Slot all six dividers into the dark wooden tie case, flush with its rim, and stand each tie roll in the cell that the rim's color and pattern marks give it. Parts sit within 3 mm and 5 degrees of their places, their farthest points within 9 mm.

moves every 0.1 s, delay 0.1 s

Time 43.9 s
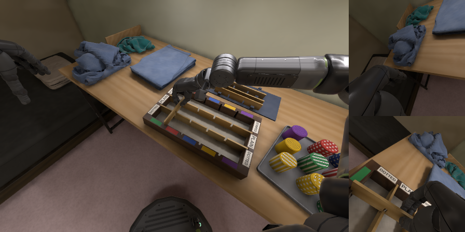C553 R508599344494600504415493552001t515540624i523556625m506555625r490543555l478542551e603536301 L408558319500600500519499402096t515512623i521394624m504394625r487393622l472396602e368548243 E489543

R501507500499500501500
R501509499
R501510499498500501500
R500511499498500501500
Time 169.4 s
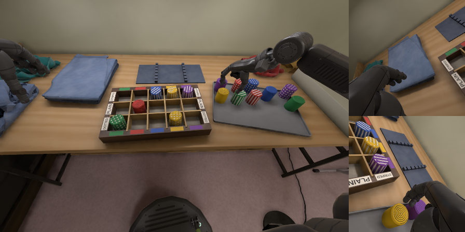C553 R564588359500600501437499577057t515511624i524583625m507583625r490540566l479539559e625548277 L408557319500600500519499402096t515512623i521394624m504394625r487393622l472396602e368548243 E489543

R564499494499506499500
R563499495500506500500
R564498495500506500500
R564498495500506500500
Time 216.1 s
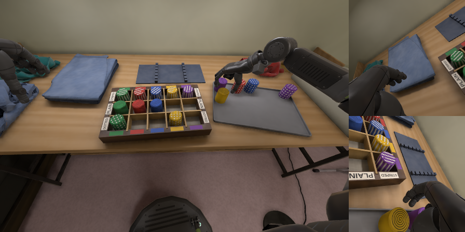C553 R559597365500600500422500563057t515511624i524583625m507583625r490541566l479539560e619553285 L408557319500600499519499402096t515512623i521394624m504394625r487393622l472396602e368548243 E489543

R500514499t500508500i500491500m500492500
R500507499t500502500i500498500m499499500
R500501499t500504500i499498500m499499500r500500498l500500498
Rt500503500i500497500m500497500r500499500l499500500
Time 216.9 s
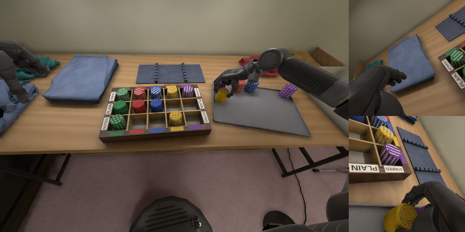C553 R559602365500600500422500563042t515518625i524575625m506575625r490540566l479539560e620555285 L408557319500600499519499402096t515512623i521394624m504394625r487393622l472396602e368548243 E489543

Rm500499500r500500497l500500498
Ri500498500l501500497
Rr500500497
Rt500502500m500498500l500501498
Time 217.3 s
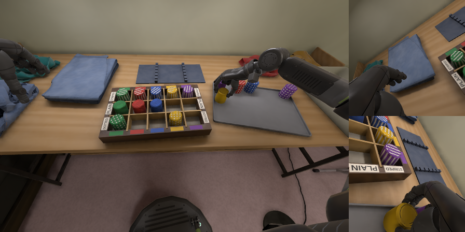C553 R559602365500600500422500563039t515520624i524574625m506575625r490540563l479539557e620555285 L408557319500600499519499402096t515512623i521394624m504394625r487393622l472396602e368548243 E489543

R500493499l500501499
R500484499i500498500
R499469499t500503500
R499454499
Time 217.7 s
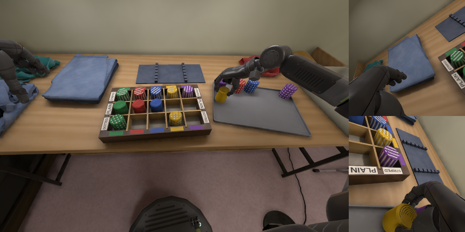C553 R559599365500600500422500563038t515521624i523573625m506574625r490541562l479540556e619554285 L408557319500600499519499402096t515512623i521394624m504394625r487393622l472396602e368548243 E489543

R489448496m500498500e496483505
R474456490t500503500i500498500
R456471484
R446487481i500498500m500498499
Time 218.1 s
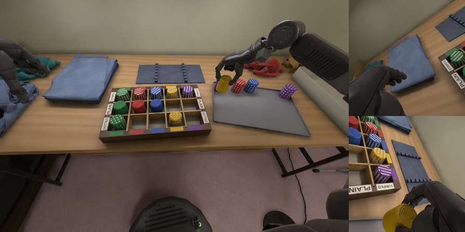C553 R551581362500600500422500563035t515522624i524572625m506573626r490541562l479540556e617548288 L408557319500600500519499402096t515512623i521394624m504394625r487393622l472396602e368548243 E489543

R441495480
R440499479e481496520
R439499479m500499500e477493522
R440499479t500501500r500500501l500500501e473493524
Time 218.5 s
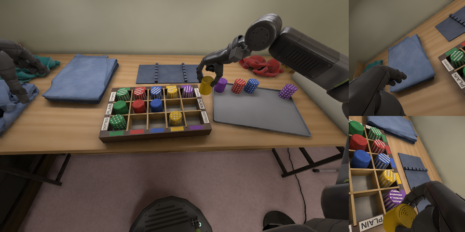C553 R528580354501600500422501563034t515522624i524571625m506572625r490541562l479540556e610546296 L408557319500600499519499402096t515512623i521394624m504394625r487393622l472396602e368548243 E489543

R441500479e470493524
R442504479r500500502
R450507482l500499501
R463510486
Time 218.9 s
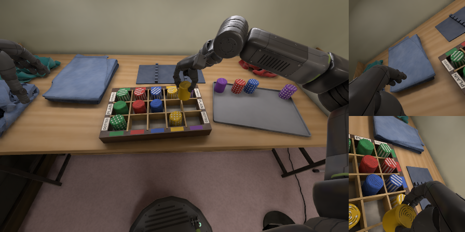C553 R506582347501600500422501563035t515522625i524571625m506572625r490540564l479540557e598545305 L409558319500600500519499402096t515512623i521394624m504394625r487393622l472396602e368548243 E489543

R479509492
hold
R499500498l501500501
Rr500500501
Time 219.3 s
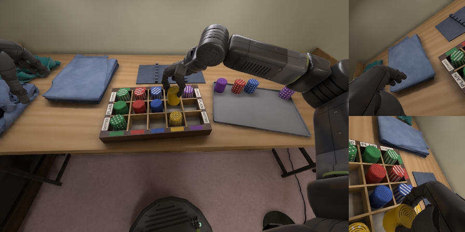C553 R501585345501600500422501563035t515522625i524571625m506572625r490540564l479539558e595546307 L409558319500600499519499402096t515512623i521394624m504394625r487393622l472396602e368548243 E489543

hold
hold
hold
R501499500
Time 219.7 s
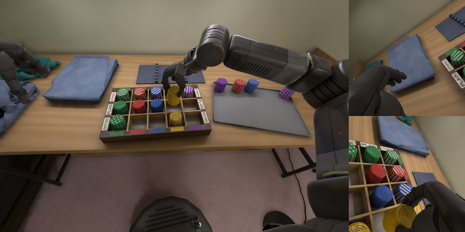C553 R501585345501600500422500563035t515522625i524571625m506572625r490540565l479539559e595546307 L409558319500600500519499402096t515512623i521394624m504394625r487393622l472396602e368548243 E489543

R502499500
hold
hold
hold
R501509499
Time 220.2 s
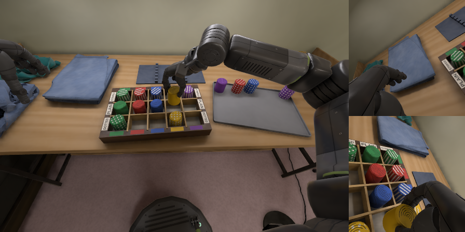C553 R501585345501600500422500563035t515522625i524571625m506572625r490540565l479539559e595546307 L408558319500600499519499402096t515512623i521394624m504394625r487393622l472396602e368548243 E489543

R501520498
R501532498
R501536498e503515499
R501532499e501512500
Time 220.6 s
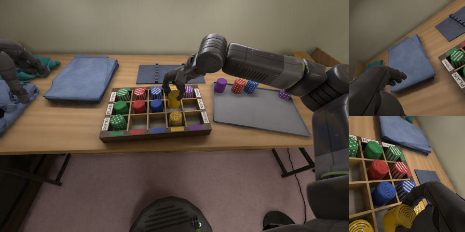C553 R501593345501600500422501563035t515522625i524571625m506572625r490540565l479539559e595550307 L409558319500600499519499402096t515512623i521394624m504394625r487393622l472396602e368548243 E489543

R501523499
R500512499t500498500i500502500m500502500
R500505499t500493500i500508500m500507500r500500501l500500501
Rt500489500i500511500m500510500
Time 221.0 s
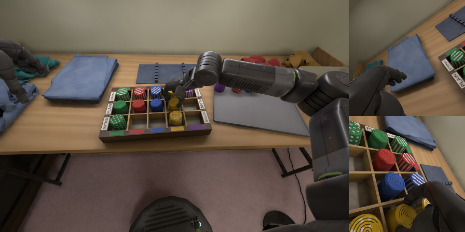C553 R501601345500600500422500563037t515521625i524572625m506573625r490540565l479539559e596552306 L409557319500600499519499402096t515512623i521394624m504394625r487393622l472396602e368547243 E489543

Ri500509500m500509500
Ri500505500
Ri500505500
hold
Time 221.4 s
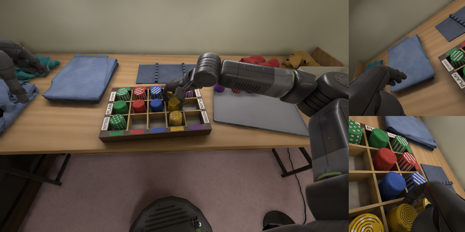C553 R501601345501600500422500563055t515511625i523580625m506583625r490541566l479539559e596553307 L409557319500600500519499402096t515512623i521394624m504394625r487393622l472396602e368548243 E489543

R501494499i501505500
R500486499i501505500
R505474500500501500500i501505500
R513463502500503500500i500499500
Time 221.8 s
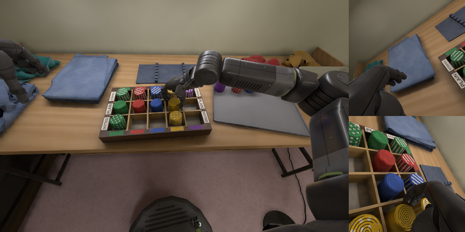C553 R501598345500600500422500563058t515511625i524585625m506583625r490541566l479539559e596552306 L409557319500600499519499402096t515512623i521394624m504394625r487393622l472396602e368548243 E489543

R529465506500507500500
R545478509500511500500
R557493511500514500500e535497474
R561499511500515500500e535499471
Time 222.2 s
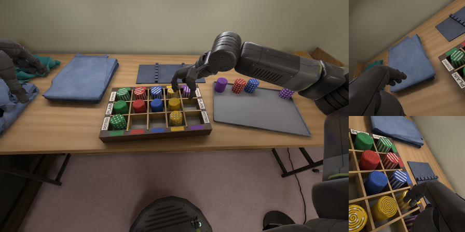C553 R516588348500600500431500572058t515510625i524583625m506583625r490541566l479539559e605548300 L409557319500600500519499402096t515512623i521394624m504394625r487393622l472396602e368548243 E489543

R562499512500515500500e534499469
R561499511500515500500
R561499512500515500500
R560499512500515500500
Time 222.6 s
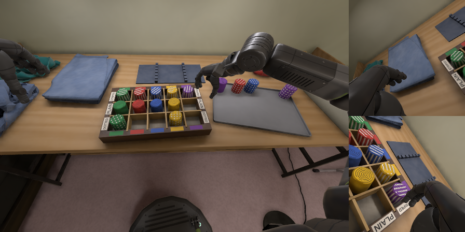C553 R536588352500600500445500583058t515510625i524583625m506583625r490541566l479539559e615548291 L408557319500600499519499402096t515512623i521394624m504394625r487393622l472396602e368548243 E489543

R560499512500515500500
R560499512500516499500
R560498511500516499500
R560498512500515499500
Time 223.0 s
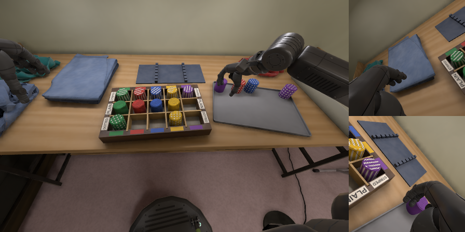C553 R562588358500600500465500594058t515510625i524583625m506583625r490541566l479539559e624549278 L408557319500600499519499402096t515512623i521394624m504394625r487393622l472396602e368548243 E489543

R560499511500515500500
R560499512501515500500
R559498511501515500500e508496485
R559498512501515499500
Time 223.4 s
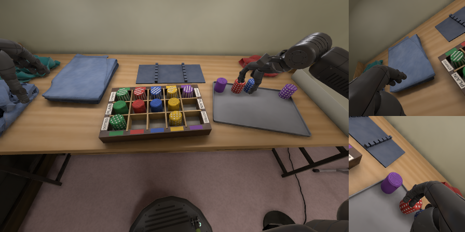C553 R584588362500600500484500599058t515510625i524583625m506583625r490541566l479539559e628550271 L408557319500600499519499402096t515512623i521394624m504394625r487393622l472396602e368548243 E489543

R559498511500515499500
R560499511500515500500
R560499512500515500500
R559498512501516500500
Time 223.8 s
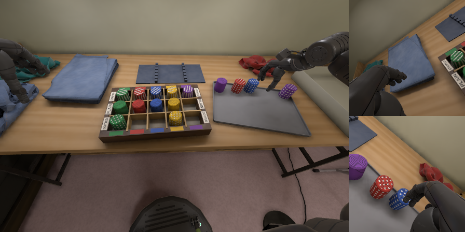C553 R607588367500600500504500600058t515510625i524583625m506583625r490541566l479539559e629549268 L408557319500600499519499402096t515512623i521394624m504394625r487393622l472396602e368548243 E489543

R559498512501516499500
R560498511500516499500
R558501511500514499500
R556504511500512499500
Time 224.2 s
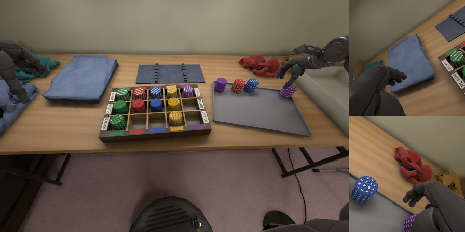C553 R630588372500600500524500597058t515510625i524583625m506583625r490541566l479539559e628549270 L408557319500600500519499402096t515512623i521394624m504394625r487393622l472396602e368548243 E489543

R547509509501509499500
R535511506501506500500
R520509503
hold
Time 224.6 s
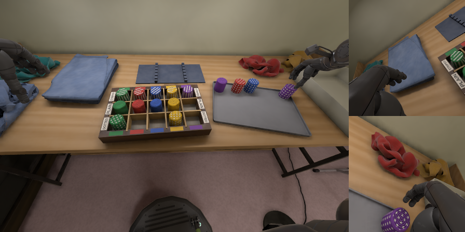C553 R644592375500600500532500595058t515510625i524583625m506583625r490541566l479539559e627550273 L408557319500600499519499402096t515512623i521394624m504394625r487393622l472396602e368548243 E489543

R501499500500500499500
hold
hold
hold
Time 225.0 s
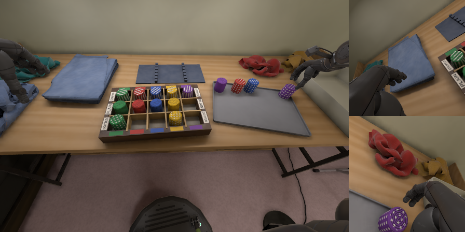C553 R645593375500600500533500595058t515510625i524583625m506583625r490541566l479539559e626550275 L408557319500600499519499402096t515512623i521394624m504394625r487393622l472396602e368548243 E489543

hold
R498498499
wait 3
R499503499
R500509499
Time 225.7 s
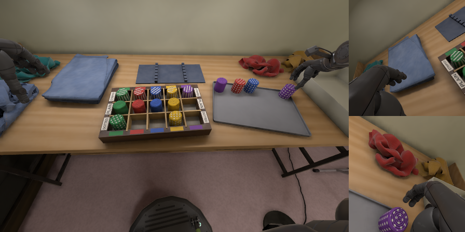C553 R645593375500600500533500595058t515510625i524583625m506583625r490541566l479539559e626550274 L408557319500600499519499402096t515512623i521394624m504394625r487393622l472396602e368548243 E489543

R501515499
R501517499
R500516500e499500499
R500513499t500503500i500497500m500497500
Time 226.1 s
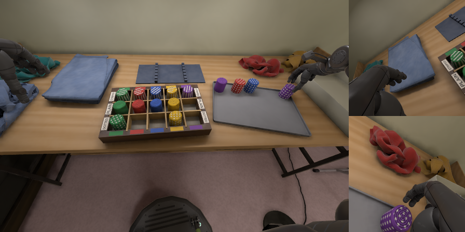C553 R645598375500600500533500595058t515510625i524583625m506583625r490541566l479539559e626552274 L408557319500600499519499402096t515512623i521394624m504394625r487393622l472396602e368548243 E489543

R499508499t500508500i500492500m500492500
Rt500502500i500499500m500499500
R499500500t500504500i500498500m500499500r500500499l500500499
Rt500503500i500496500m500496500r499500500l500500501
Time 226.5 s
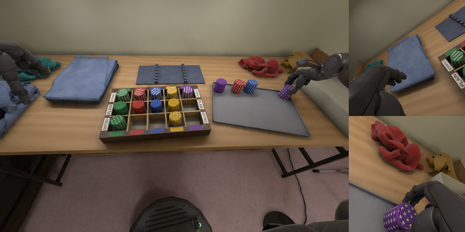C553 R645603376500600500533500595049t515515625i524579625m506579625r490541566l479539559e626552275 L408558319500600499519499402096t515512623i521394624m504394625r487393622l472396602e368548243 E489543

Ri500495500m500495500
Rt500504500i500495500m500495500r500500501
Rt500501500i500499500m500499500
Rt500504499i500498499m500498499r500500499l500500498
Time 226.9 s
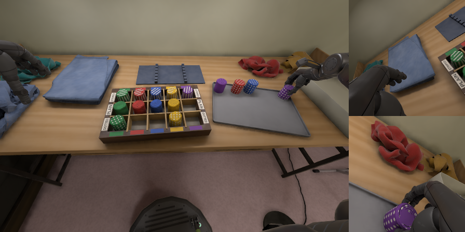C553 R645603376500600500533500595042t515518625i524574625m506575625r490540566l479539560e626552275 L408558319500600499519499402096t515512623i521394624m504394625r487393622l472396602e368548243 E489543

Rm500498499r500500497
Ri500498500l501500497
Rr500500497
Rt500502500l500501498
R499493498m500498500
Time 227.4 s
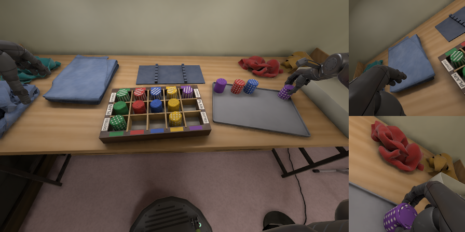C553 R645603376500600500533500595039t515520624i524573625m506574625r490540563l479539557e626552275 L408558319500600499519499402096t515512623i521394624m504394625r487393622l472396602e368548243 E489543

R499484498t500502500
R499468499t500503500i500498500
R499453499m500498500
R489448496500497500500
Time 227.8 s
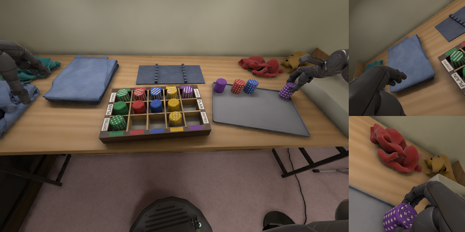C553 R645596376500600500533500594038t515520624i524573625m506573625r490540562l478540556e626550275 L408558319500600499519499402096t515512623i521394624m504394625r487393622l472396602e367548243 E489543

R474455489500492500500t500503500i500498500m500498500
R457471483500487500500m500498500r500501499
R447485479500484500500m500498500
R441495477500483500500t500503500i500498500m500498500
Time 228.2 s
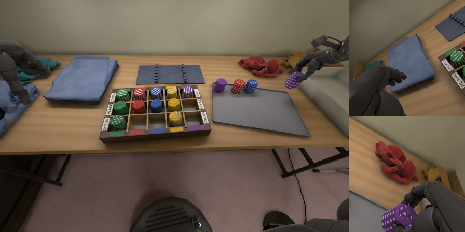C553 R635581372500600501522499598035t515521624i524571626m506572625r490541562l478540556e629549270 L408558319500600499519499402096t515512623i521394624m504394625r487393622l472396602e368548243 E489543

R439499477499483500500
R439499477499483500500t500502500r500500501
R439499477499482501500m500498500l501500501
R439500476500482501500i500498500r500499502
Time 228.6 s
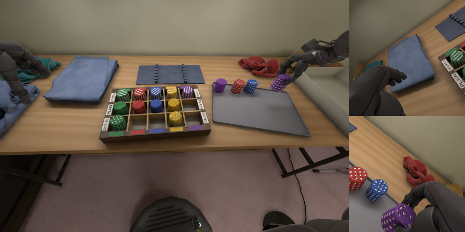C553 R612581364501600500500500600034t515522625i524571626m506572625r490541562l478540556e631550265 L408558319500600499519499402096t515512623i521394624m504394625r487393622l472396602e368548243 E489543

R440499476500482501500
R440499477500482501500l500499501
R440499477499482501500m500498500r500500501
R439500477499483500500
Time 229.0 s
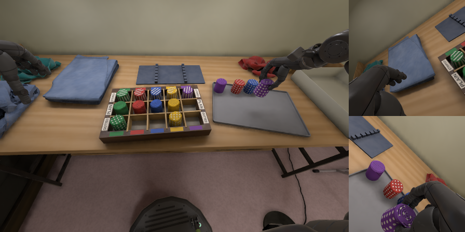C553 R590581355501600501477500597033t515522625i524570626m506571626r490540563l479539557e631550264 L408558319500600499519499402096t515512623i521394624m504394625r487393622l472396602e368548243 E489543

R440499477500483500500e497497511
R440499477500483500500r500500501e496497513
R440498477500482501500l500500501e494495516
R440499477499482501500
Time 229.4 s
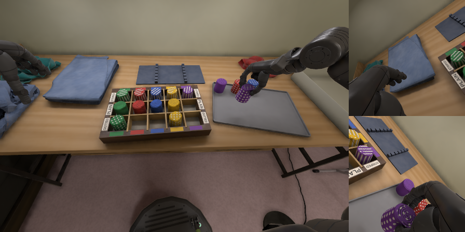C553 R567581346501600501456500590033t515522625i524570626m506570626r490540564l479539558e629548269 L408558319500600499519499402096t515512623i521394624m504394625r487393622l472396602e368548243 E489543

R441498477500483501500
R442499477500483500500
R441499476500483500500
R441501477499483500500
